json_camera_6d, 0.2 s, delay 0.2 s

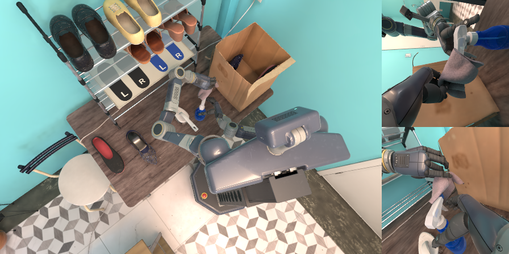R 75 -123 1420, -84 -15 53, 34 -89 30, 94, tips 15 -8 124, 21 101 126, 4 101 125, -13 102 122, -28 101 104. L 101 -265 1382, 44 -36 82, -78 -61 15, 0, tips 24 -64 112, 19 -83 128, 5 -41 122, -12 -68 122, -27 -69 109. Base. Camera 1467, 5 -30 -95
{"right": {"position": [0.075, -0.123, 1.420], "rotation": [-0.427, -0.429, -0.796, 0.344, -0.891, 0.295], "gripper": 0.094, "thumb": [0.015, -0.008, 0.124], "index": [0.021, 0.101, 0.126], "middle": [0.004, 0.101, 0.125], "ring": [-0.013, 0.102, 0.122], "little": [-0.028, 0.101, 0.104]}, "left": {"position": [0.101, -0.265, 1.382], "rotation": [-0.452, 0.702, 0.551, -0.776, -0.614, 0.146], "gripper": 0.000, "thumb": [0.024, -0.064, 0.112], "index": [0.019, -0.083, 0.128], "middle": [0.005, -0.041, 0.122], "ring": [-0.012, -0.068, 0.122], "little": [-0.027, -0.069, 0.109]}, "base": [0.000, 0.000, 0.000]}

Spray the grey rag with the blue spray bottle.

{"right": {"position": [0.075, -0.123, 1.420], "rotation": [-0.427, -0.428, -0.797, 0.344, -0.892, 0.295], "gripper": 0.094, "thumb": [0.015, -0.007, 0.124], "index": [0.021, 0.101, 0.126], "middle": [0.004, 0.101, 0.125], "ring": [-0.013, 0.102, 0.122], "little": [-0.028, 0.101, 0.104]}, "left": {"position": [0.103, -0.264, 1.386], "rotation": [-0.442, 0.696, 0.565, -0.774, -0.614, 0.151], "gripper": 0.000, "thumb": [0.021, -0.074, 0.105], "index": [0.020, -0.072, 0.128], "middle": [0.005, -0.035, 0.118], "ring": [-0.012, -0.067, 0.122], "little": [-0.027, -0.069, 0.109]}, "base": [0.000, 0.000, 0.000]}
